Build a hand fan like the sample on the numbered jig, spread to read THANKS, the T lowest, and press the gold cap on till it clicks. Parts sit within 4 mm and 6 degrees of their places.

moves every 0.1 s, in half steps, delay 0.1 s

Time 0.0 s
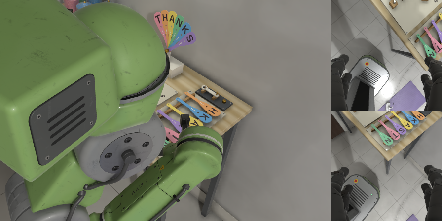C543 R526667387496581558599497510126t518426647i518574647m482574647r482426647e471659322 L453667438518596521598480505126t518574647i518426647m482426647r482574647e400648376

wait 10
B502502499
B506508498
B512517495
B518527493
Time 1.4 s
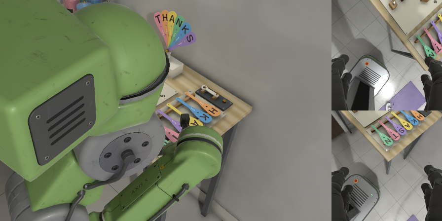C543 R525667388496581558599497510126t518426647i518574647m482574647r482426647e471659324 L453667440518596522598481504126t518574647i518426647m482426647r482574647e400648377

R495500510 B523535490
B528541488
B533547486
B536552486
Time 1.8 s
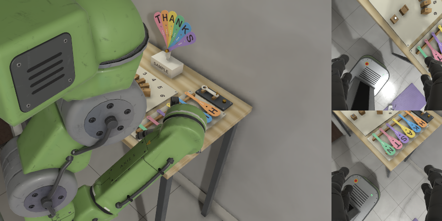C543 R519666403498581558600497507126t518426647i518574647m482574647r482426647e465659338 L449667457519596521598480502126t518574647i518426647m482426647r482574647e395648393

B539555485
B540557484
B541558483
B540558483
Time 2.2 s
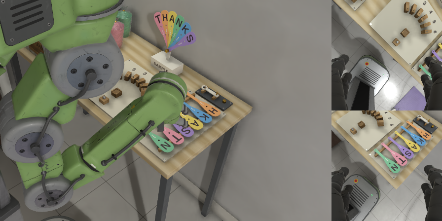C543 R513667426501581558600497503126t518426647i518574647m482574647r482426647e455659363 L445667483520596520598481497126t518574647i518426647m482426647r482574647e388648421

B539555484
B536552485
B533547486
B529542488
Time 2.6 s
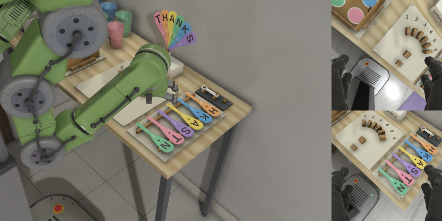C543 R507667450503582558600497498126t518426647i518574647m482574647r482426647e446659388 L441667509521596518598480493126t518574647i518426647m482426647r482574647e382648450

B525536490
B519528492
B513519494
B507510497
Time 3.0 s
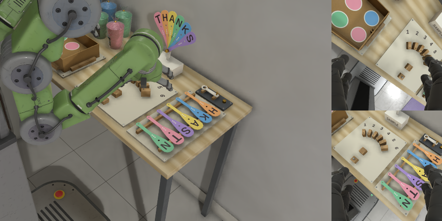C543 R504667464505582557600497495126t518426647i518574647m482574647r482426647e441659406 L440668525521596518598480490126t518574647i518426647m482426647r482574647e378648470

hold
hold
hold
hold
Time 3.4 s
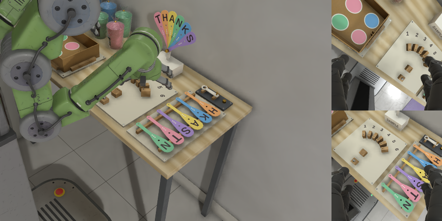C543 R503667464505581558600497495126t518426647i518574647m482574647r482426647e440659409 L440667526521596518598480489126t518574647i518426647m482426647r482574647e378648473

hold
hold
hold
Le506514506
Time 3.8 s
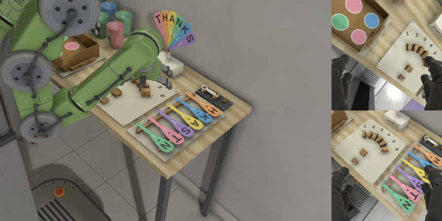C543 R503667464505582558600497495126t518426647i518574647m482574647r482426647e440659409 L440667526521596518598480490126t518574647i518426647m482426647r482574647e378648473

Re500498500 Le512524511
R502500499t500502500i500498500m500498500r500502500e497494499 Le512524511
R508502506498496501500t500508500i500492500m500492500r500508500e513496502 L495502504
R520506514494492500500t500512500i500488500m500488500r500512500e539506507 L489510510
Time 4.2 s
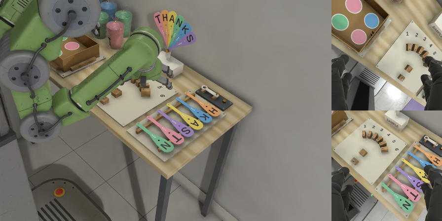C543 R504667464505582558600497495126t518428647i518572647m482572647r482428647e440659409 L440667526521596518597480489126t518574647i518426647m482426647r482574647e380652474

R553518536487482498500t500511500i500489500m500489500r500511500e591508523 L481518519
R587530560478470499500t500508499i500489499m500489499r500511499 L475526526
R614538581471460497500t500506500i500489500m500489500r500511500 L472530529
R627544593466456495500t500505500i500489500m500489500r500511500 L472532529
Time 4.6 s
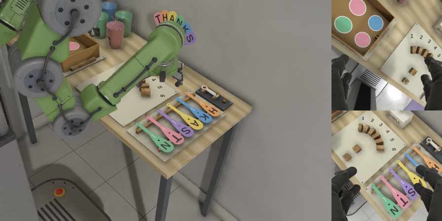C543 R516672473496588548599498512100t518441647i518557647m482557647r482443647e457660413 L436671530522596518597480490126t518574647i518426647m482426647r482574647e380654472

R629548600467454491500t500506500i500488499m500488499r500512499 L476524523
R498500501500500500500t500507500i500489496m500489496r500511496 L498500501500500500500
Rt500508500i500488491m500488491r500512491
Rt500508500i500487485m500487485r500513485
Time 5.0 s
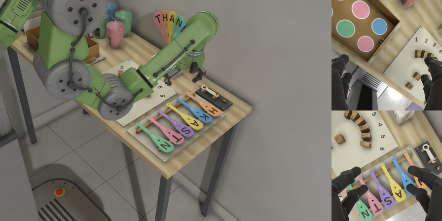C543 R528677482490592537597500525078t518449647i518543644m482543644r482457644e480655427 L435675534521596517597480489126t518574647i518426647m482426647r482574647e381656470

R493494492t500509496i500489488m500489488r500512488
Rt500509493i500490493m500490493r500510493
Rt500509489i500490498m500490498r500510498
Rt500512487i500494499m500494499r500506499
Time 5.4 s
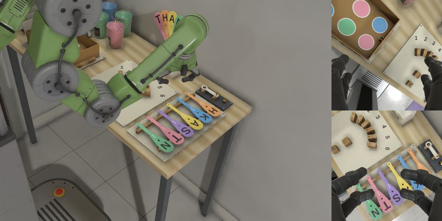C543 R526675480492592539597499524052t518461642i518528631m482528631r482472631e474657423 L433674532521596518597480489126t518574647i518426647m482426647r482574647e380656471

Rt500511491i500494500m500494500r500506500
Rt500508496i500496500m500496500
Rt500506499i500497500m500497500
Rt500505500r500501500
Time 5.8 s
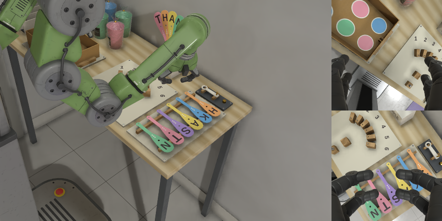C543 R526676480492592539597499524032t518473631i518521631m482521631r482479631e474657423 L434674533521596518597480489126t518574647i518426647m482426647r482574647e381656471

Rt500504499
R512502509497496499500t500504499i500496498m500496498r500504498 L503500508
R526508520493490498500t500501500i500500499m500500499r500500499 L506500517
R558520545485478495500t500502500m500501500 L513500531e519494523
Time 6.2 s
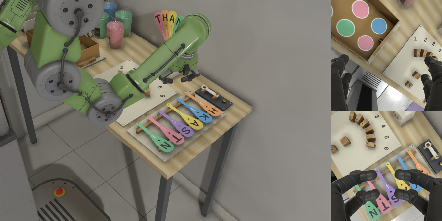C543 R528676481491592537597499526025t518478630i518519630m482519630r482481630e475656423 L434674534521596518597480490126t518574647i518426647m482426647r482574647e381656471

R591534570476466492500i500502501m500502501 L518502545
R609544586473460489500 L521502554
R612550594471458485500 L524504555
R608546595474458482500 L518502545
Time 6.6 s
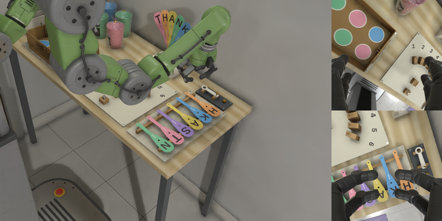C543 R546684495489598518587501549025t518480630i518521631m482521631r482479630e492649437 L438675543521596518597480489126t518574647i518426647m482426647r482574647e386655477

R599544592477458478500 L511500530
R574542571484468480500 L503498514
R548540546491478486500
R524532521497490491500
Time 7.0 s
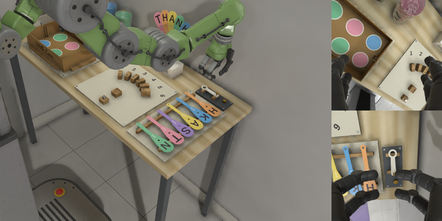C543 R565694512497600501572502569025t518480630i518521631m482521631r482479630e509636458 L441675549521596518598480490126t518574647i518426647m482426647r482574647e390655483

R509518507
R500510500
hold
hold
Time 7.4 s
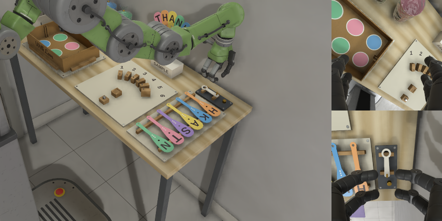C543 R568698514500600500570500571025t518480630i518521631m482521631r482479630e511633461 L440675549521596518597480489126t518574647i518426647m482426647r482574647e390655483

hold
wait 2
R497498497
R496496495 L497498497
R497496497500498500500
